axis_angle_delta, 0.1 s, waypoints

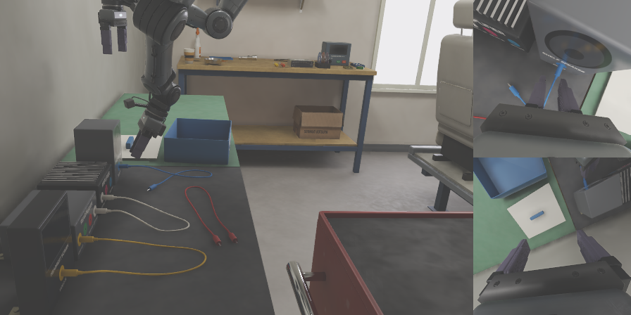R 515 3 375, 0 0 -100, 0 100 0, 94. L 375 179 90, 40 23 -89, 51 -86 0, 26. Base. Camera -149 1301 511, 17 -93 -33, -98 -20 4

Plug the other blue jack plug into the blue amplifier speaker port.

right position: 0.0 0.0 0.0
left position: -1.6 0.4 -0.1; rotation: -0.02 0.05 1.00 9.6; gripper: 3.1
base: 0.0 0.0 0.0
